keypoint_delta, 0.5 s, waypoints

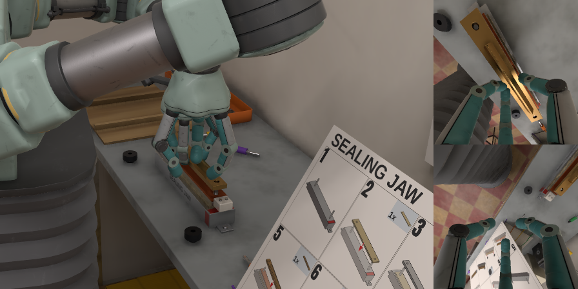R -10 489 925, 0 100 0, 88 0 48, 41, tips 0 -29 146, 25 14 146, -25 14 147. L -32 612 1185, -1 100 1, 91 0 42, 14, tips 0 33 146, 3 -4 145, -6 -4 144. Base. Camera 688, 2 44 90, 100 -4 0

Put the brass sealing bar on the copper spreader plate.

R500500500504500502496500498t500500500i500499500m500500500 L499510500522500510481501491t500462480i463524455m537522460 B499500500
